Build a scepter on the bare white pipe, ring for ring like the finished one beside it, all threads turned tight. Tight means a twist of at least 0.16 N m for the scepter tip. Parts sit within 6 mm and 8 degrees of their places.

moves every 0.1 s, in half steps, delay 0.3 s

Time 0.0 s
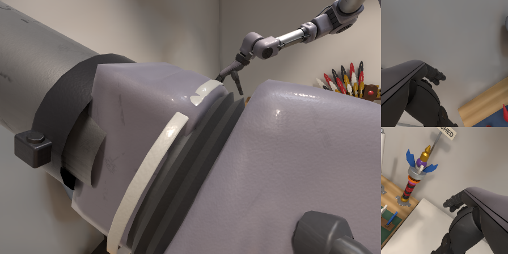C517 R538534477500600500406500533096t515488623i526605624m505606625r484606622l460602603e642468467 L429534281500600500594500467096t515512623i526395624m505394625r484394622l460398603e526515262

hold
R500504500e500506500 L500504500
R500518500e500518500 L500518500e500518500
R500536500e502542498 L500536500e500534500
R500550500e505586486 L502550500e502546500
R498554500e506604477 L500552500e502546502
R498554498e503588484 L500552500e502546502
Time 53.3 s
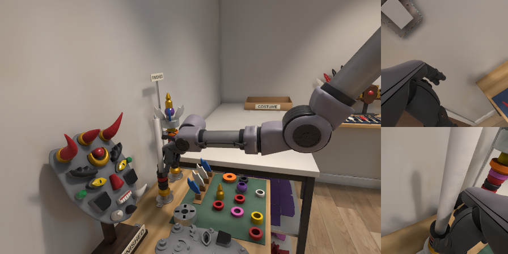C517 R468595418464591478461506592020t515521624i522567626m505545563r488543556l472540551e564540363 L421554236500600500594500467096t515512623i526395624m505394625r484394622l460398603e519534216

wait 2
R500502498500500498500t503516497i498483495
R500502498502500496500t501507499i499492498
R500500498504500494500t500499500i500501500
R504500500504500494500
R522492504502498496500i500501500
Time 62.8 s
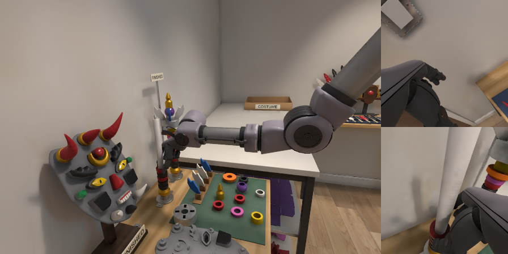C517 R468590418463590478461506592021t515520624i522567626m505545563r488543556l472540551e565540363 L421554236500600500594500467096t515512623i526395624m505394625r484394622l460398603e519534216

R500500498504500494500i500501500
R518500505504496496500t500499500i500501500
R543500511502492498500t500498500i500502500
R573502510500478500500t500495500i501506500m500500502r500499502l500499501
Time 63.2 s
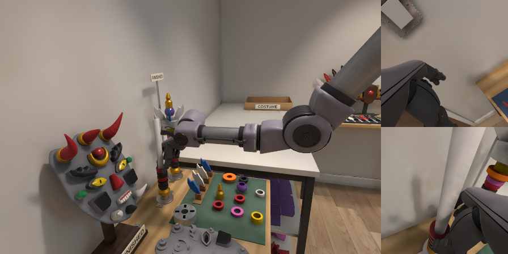C517 R468590418466592480461506592024t515518624i522569626m505545563r488543556l472540551e564540363 L421554236500600500594500467096t515512623i526395624m505394625r484394622l460398603e519534216

R588500499498460500500t500492500i501511500m500499506r500499505l500499504
R587498487498446500500t500491500i501511500m500498507r500499505l501497505
R576498478498440502500t500495500m500499507r500499505l501498506
R568506473496438502500t500499500m500500506r500499505l500499505
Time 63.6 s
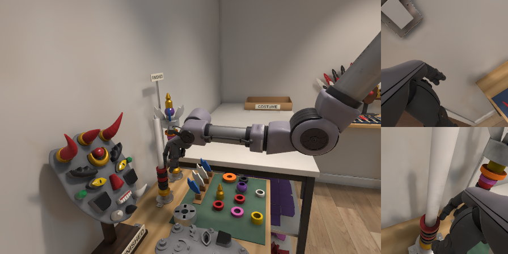C517 R478590419470592477452506587029t515515624i523573626m505545564r488542557l472540551e577545367 L421553236500600500594500467096t515512623i526395624m505394625r484394622l460398603e519534216

R564516471496438502500r500499504
R558528473496436500500r500499503
R552538476496438500500t500501500r500499502l500500501
R548546478496440500500
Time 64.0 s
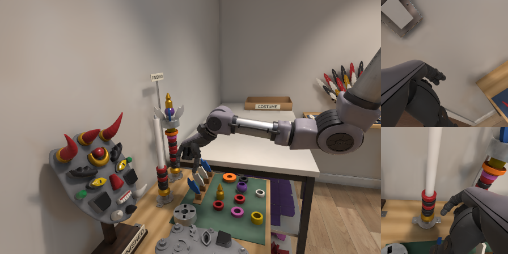C517 R494591414481592466421506561039t515509624i524582626m505543573r489541563l473537558e595546375 L421553236500600500594500467096t515512623i526395624m505394625r484394622l460398603e519534216

R550552478496438500500
R548556478498438500500
R542558477498442500500
R532558477498452500500
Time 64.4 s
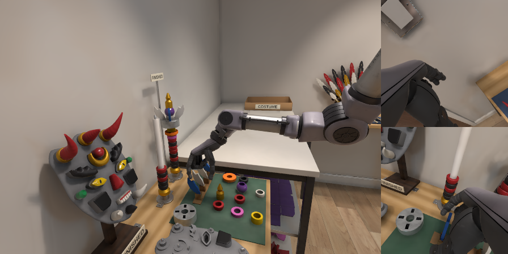C517 R506599409497591459403507522038t515510624i524582626m505543574r489540566l473538559e599543382 L421554236500600500594500467096t515512623i526395624m505394625r484394622l460398603e519534216

R521556482498464500500
R509538489498480500500
R504518494
R502504500500498500500
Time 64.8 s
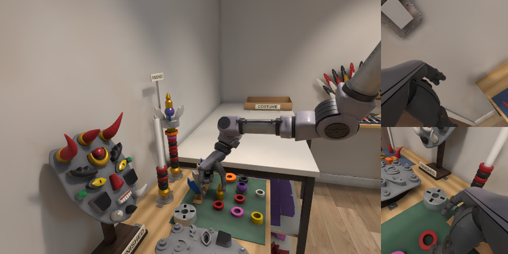C517 R514610405511591460401507487038t515510624i524582626m505543574r489540566l473538560e594542384 L421554236500600500594500467096t515512623i526395624m505394625r484394622l460398603e519534216

hold
hold
R501510492
R503522486t500503500i500496500
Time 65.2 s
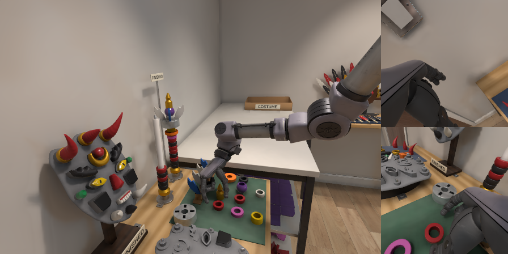C517 R515615403515591460403506478038t515510624i524582626m505543574r489540566l473538560e590541383 L421554236500600500594500467096t515512623i526395624m505394625r484394622l460398603e519534216

R505526486t500504500
R503520492i499495500
R500512498t500503500i499495500
Rt500503500i499495500
